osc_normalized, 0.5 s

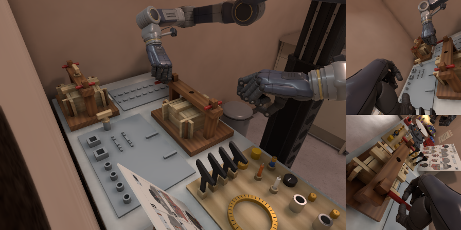R 459 -240 161, 17 0 -98, -2 100 0, 1, tips 18 34 107, 19 56 108, 6 43 67, -10 41 60, -22 40 54. L 424 132 257, 26 -39 -88, -48 74 -47, 17, tips 17 -25 107, 17 -70 107, 6 -43 74, -10 -40 66, -21 -39 60. Base. Camera 808 403 549, -43 -68 -59, -85 53 0

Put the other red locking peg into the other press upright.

[-0.088, 0.008, -0.024, -0.006, 0.032, -0.025, 1.00, 0.000, 0.000, 0.000, 0.000, 0.000, 0.000, 0.000, 0.000, 0.000, 0.000, 0.000, 0.000, 0.000, 0.000, 0.000, 0.000, 0.000, 0.000, 0.000, 0.000, 0.000, 0.63, 0.000, 0.000, 0.000, 0.000, 0.000, 0.000, 0.000, 0.000, 0.000, 0.000, 0.000, 0.000, 0.000, 0.000, 0.000, 0.000, 0.000, 0.000]
